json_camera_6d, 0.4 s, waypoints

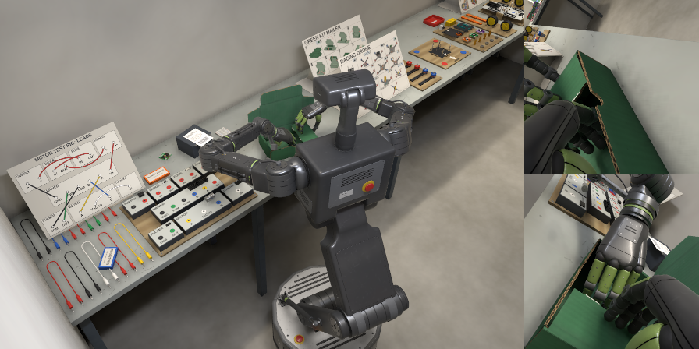R 203 -199 2057, -18 77 61, -91 9 -39, 47, tips 15 15 124, 21 77 125, 4 78 126, -12 78 121, -28 80 109. L 92 -112 2048, -4 53 85, -94 28 -22, 56, tips 13 -13 124, 21 -85 125, 4 -84 125, -13 -86 122, -26 -84 110. Base. Camera 2212, -3 -72 -69
{"right": {"position": [0.203, -0.199, 2.057], "rotation": [0.360, 0.630, -0.688, -0.915, 0.094, -0.393], "gripper": 0.047, "thumb": [0.015, 0.015, 0.124], "index": [0.021, 0.077, 0.125], "middle": [0.004, 0.078, 0.126], "ring": [-0.012, 0.078, 0.121], "little": [-0.028, 0.080, 0.109]}, "left": {"position": [0.092, -0.112, 2.048], "rotation": [0.352, 0.798, -0.489, -0.935, 0.280, -0.216], "gripper": 0.056, "thumb": [0.013, -0.013, 0.124], "index": [0.021, -0.085, 0.125], "middle": [0.004, -0.084, 0.125], "ring": [-0.013, -0.086, 0.122], "little": [-0.026, -0.084, 0.110]}, "base": [0.000, 0.000, 0.000]}

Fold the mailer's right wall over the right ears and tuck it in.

{"right": {"position": [0.201, -0.190, 2.065], "rotation": [0.361, 0.631, -0.687, -0.928, 0.317, -0.196], "gripper": 0.032, "thumb": [0.015, 0.020, 0.124], "index": [0.021, 0.077, 0.126], "middle": [0.004, 0.078, 0.125], "ring": [-0.012, 0.078, 0.121], "little": [-0.028, 0.080, 0.109]}, "left": {"position": [0.089, -0.102, 2.056], "rotation": [0.351, 0.795, -0.496, -0.935, 0.271, -0.227], "gripper": 0.059, "thumb": [0.015, -0.010, 0.124], "index": [0.021, -0.084, 0.125], "middle": [0.004, -0.085, 0.125], "ring": [-0.013, -0.086, 0.122], "little": [-0.027, -0.088, 0.109]}, "base": [0.000, 0.000, 0.000]}
